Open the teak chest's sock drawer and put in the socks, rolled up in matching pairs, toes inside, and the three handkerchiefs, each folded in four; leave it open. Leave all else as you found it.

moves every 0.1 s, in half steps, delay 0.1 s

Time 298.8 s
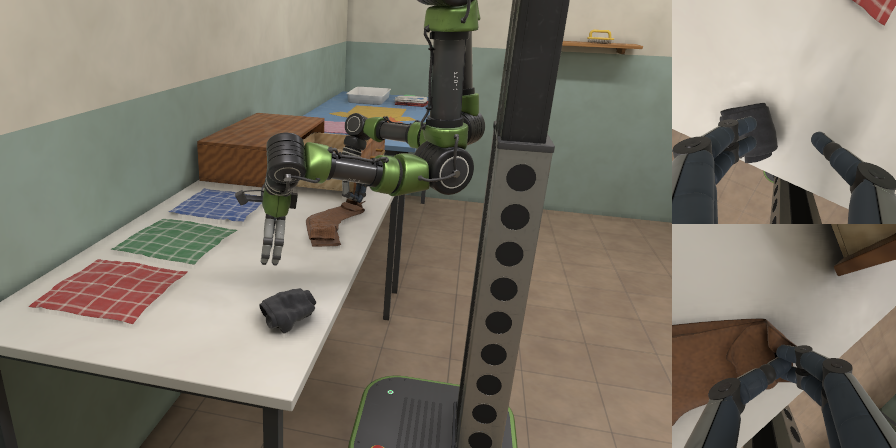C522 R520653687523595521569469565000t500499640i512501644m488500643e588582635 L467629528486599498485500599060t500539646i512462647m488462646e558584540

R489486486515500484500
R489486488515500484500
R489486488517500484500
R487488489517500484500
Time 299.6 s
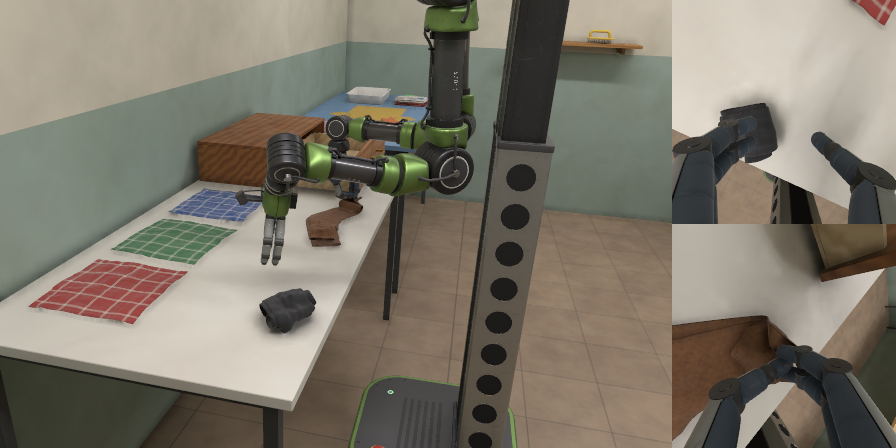C522 R516649683540584538561445557000t500499640i512501644m488500643e585583641 L467629528487599498485500599060t500539646i512462647m488462646e558584540

R483496481515500484500
R481500478515500484500
R478504476514500482500
R474508475515500484500
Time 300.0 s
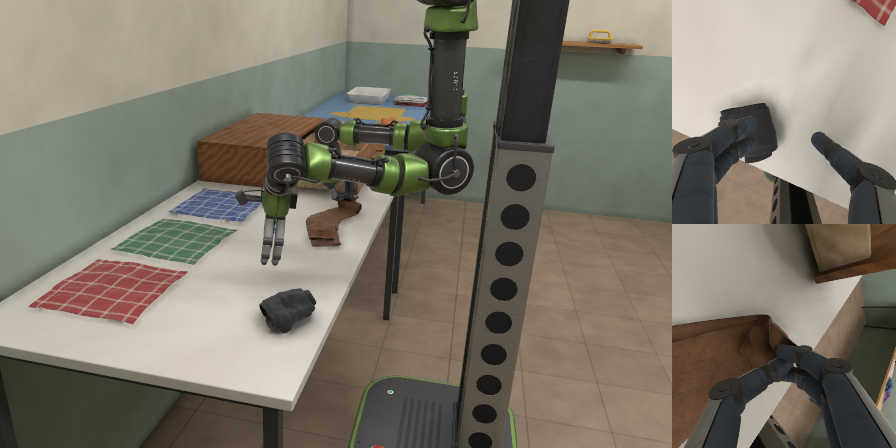C522 R513649680547576545555435552000t500499640i512501644m488500643e580584644 L467629528487599498485500599060t500539646i512462647m488462646e558584540

R473512473515500484500
R473518471513500487500
R473522473510500490500
R478524476507500494500
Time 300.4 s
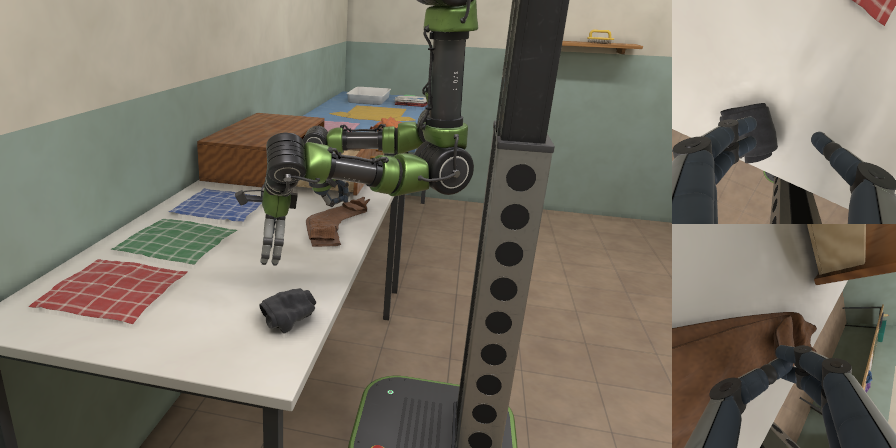C522 R508651675554567551548426546000t500500640i512500643m488500643e572584645 L467629528487599498485500599060t500539646i512462647m488462646e558584540

R486520485503500497500
hold
hold
hold
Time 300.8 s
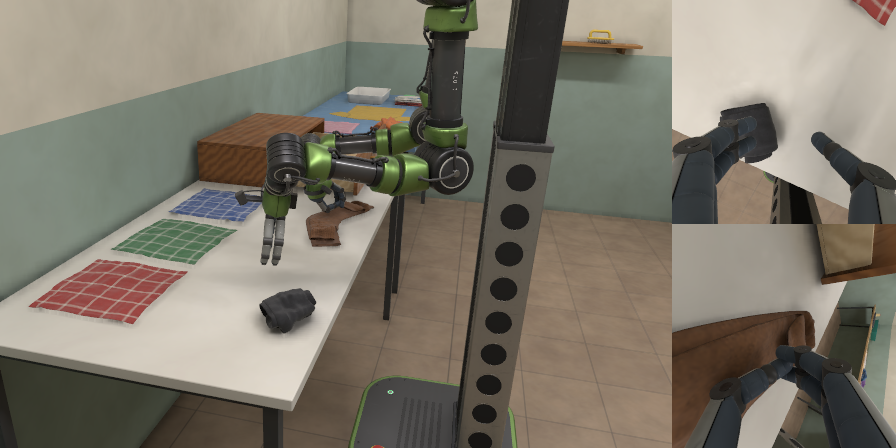C522 R506654673556564553547423544000t500500640i512500643m488500643e567584646 L467629528487599498485500599060t500539646i512462647m488462646e558584540

R505494505497500505500t500516490i500485492m500486492
R510488508494500508500t500511493i500490494m500490494
R515482511490500510500t500499500i500501500m500501500
R515480513490500510500t500488504i500511503m500511503
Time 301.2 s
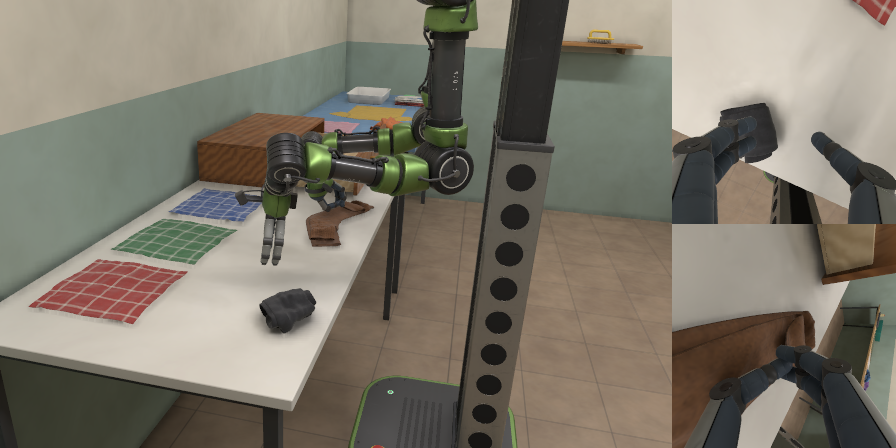C522 R506653674554567551549426546000t500500640i512501643m488500643e568584646 L467629528487599498485500599060t500539646i512462647m488462646e558584540

R515480513488500511500t500483505i500516504m500516504
R515482513488500511500t500486504i500512503m500513503
R515486513487500513500t500488503i500511502m500511502
R518492514487500515500t500494501i500506500m500506500
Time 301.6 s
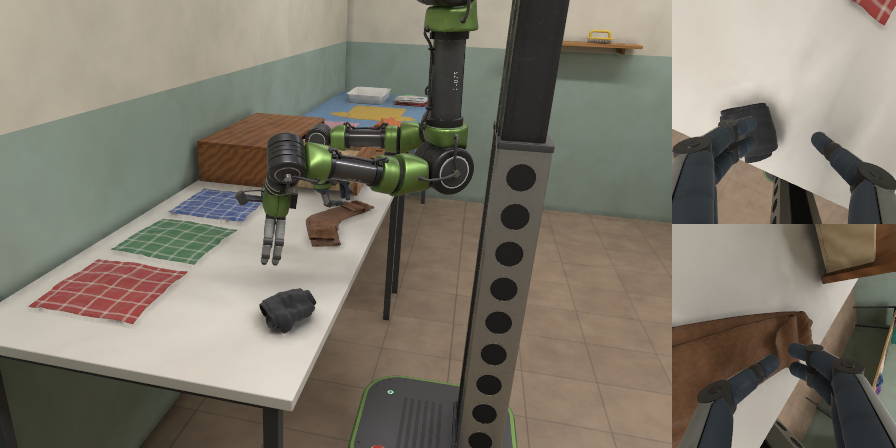C522 R509650676549574546553432551012t500485644i512514647m488514647e574584645 L467629528486599498485500599060t500539646i512462647m488462646e558584540

R518494516486500518500t500494501i500506500m500506500
R520496516484500518500
R518494516484500518500t500496500i500504500m500504500
R518496516483500516500t500496500i500504500m500504500
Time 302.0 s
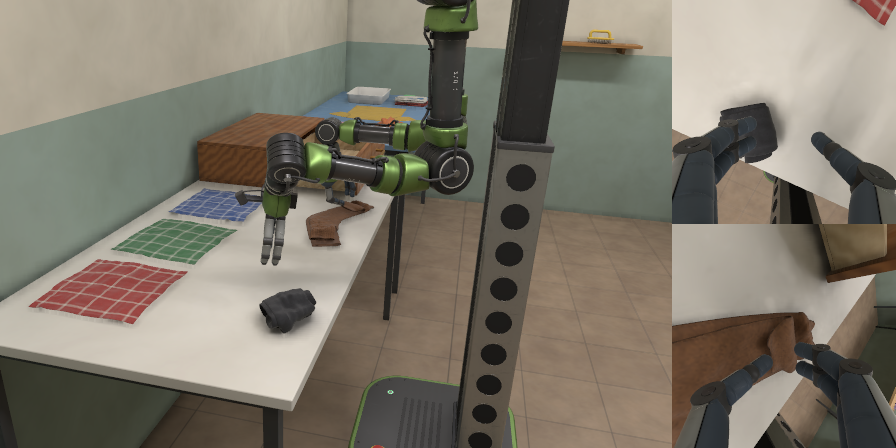C522 R511649678542582539559443557025t500479645i512520647m488520647e580584644 L467629528487599498485500599060t500539646i512462647m488462646e558584540

R518496516485500516500
R518496516484500518500t500497500i500504499m500504499
R518496514484500518500t500496500i500504499m500504499
R520496514484500518500i500504500m500504500
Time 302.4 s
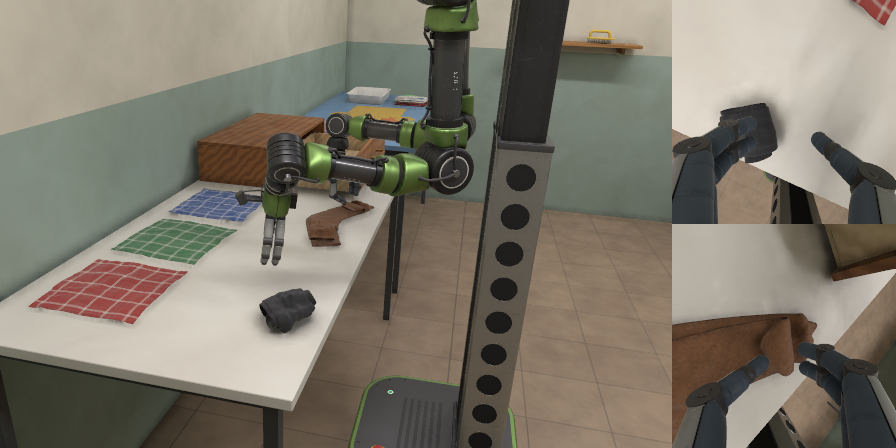C522 R514649681533589531564455562032t500475645i512524647m488524647e585583641 L467629528487599498485500599060t500539646i512462647m488462646e558584540

R518494514486500518500t500496500i500504500m500504500
R520496516484500518500t500496500i500504500m500504500
R521498520484500520500t500495500i500505500m500505500
R526502523480500521500
